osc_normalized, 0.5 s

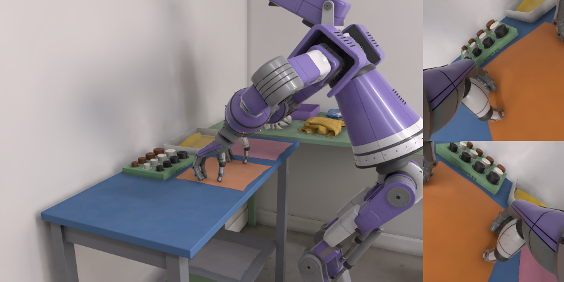R 381 135 16, 0 0 -100, 100 8 0, 43, tips 15 17 125, 21 74 125, 4 75 126, -13 74 122. L 377 325 15, 0 0 -100, -100 0 0, 42, tips 15 -18 124, 21 -75 125, 4 -76 125, -12 -74 122. Base. Camera -249 1374 484, 49 -83 -27, -86 -50 -2

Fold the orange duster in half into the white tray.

[0.000, 0.000, 0.003, 0.000, 0.000, 0.000, 0.25, -0.001, -0.022, -0.004, 0.000, -0.044, 0.000, -0.001, 0.003, -0.003, 0.000, -0.054, 0.000, 0.000, 0.000, 0.000, 0.000, 0.000, 0.000, 0.57, -0.001, -0.023, 0.002, 0.000, 0.044, 0.001, 0.005, -0.015, 0.002, 0.000, 0.054, 0.000, 0.000, 0.000, 0.000]
